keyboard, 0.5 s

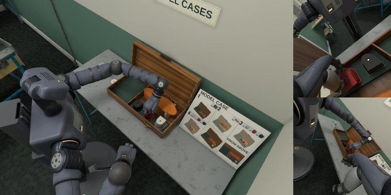R -98 851 263, 0 100 0, 4 0 100, 76, tips 15 1 125, 21 92 126, 4 93 126, -12 93 122, -27 92 108. L 20 1019 633, 3 100 2, 69 -4 72, 19, tips 15 -29 123, 24 -63 125, 6 -63 124, -10 -42 57, -22 -41 52. Base. Camera 1122, 0 81 59, 100 0 0

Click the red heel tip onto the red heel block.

L> r20 z7 thumb -1 13 3 index 0 -8 1 middle 0 -7 2 ring 0 2 6 little -1 1 5
